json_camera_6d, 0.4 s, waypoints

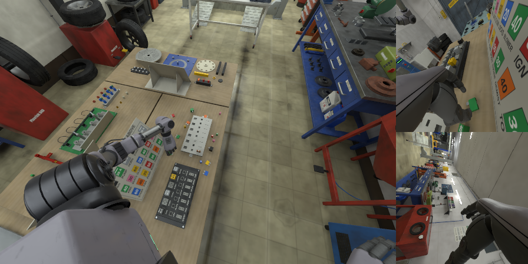R 507 361 364, 95 17 25, 19 -98 -4, 96, tips 15 -12 123, 26 105 124, 5 106 125, -16 106 122, -40 102 103. L -200 130 925, 1 51 86, -28 -82 49, 23, tips 15 -20 124, 23 -73 126, 5 -43 74, -11 -40 66, -27 -38 60. Base. Camera 1763, 0 -49 -87
{"right": {"position": [0.507, 0.361, 0.364], "rotation": [-0.239, -0.088, 0.967, 0.187, -0.981, -0.043], "gripper": 0.096, "thumb": [0.015, -0.012, 0.123], "index": [0.026, 0.105, 0.124], "middle": [0.005, 0.106, 0.125], "ring": [-0.016, 0.106, 0.122], "little": [-0.040, 0.102, 0.103]}, "left": {"position": [-0.200, 0.130, 0.925], "rotation": [-0.960, 0.245, -0.137, -0.281, -0.825, 0.491], "gripper": 0.023, "thumb": [0.015, -0.020, 0.124], "index": [0.023, -0.073, 0.126], "middle": [0.005, -0.043, 0.074], "ring": [-0.011, -0.040, 0.066], "little": [-0.027, -0.038, 0.060]}, "base": [0.000, 0.000, 0.000]}

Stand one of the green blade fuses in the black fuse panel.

{"right": {"position": [0.507, 0.361, 0.364], "rotation": [-0.239, -0.088, 0.967, 0.187, -0.981, -0.043], "gripper": 0.096, "thumb": [0.015, -0.012, 0.123], "index": [0.026, 0.105, 0.124], "middle": [0.005, 0.106, 0.125], "ring": [-0.016, 0.106, 0.122], "little": [-0.040, 0.102, 0.103]}, "left": {"position": [-0.200, 0.148, 0.957], "rotation": [-0.960, 0.241, -0.144, -0.281, -0.826, 0.489], "gripper": 0.023, "thumb": [0.015, -0.020, 0.124], "index": [0.023, -0.073, 0.126], "middle": [0.005, -0.043, 0.074], "ring": [-0.011, -0.040, 0.066], "little": [-0.027, -0.038, 0.060]}, "base": [0.000, 0.000, 0.000]}
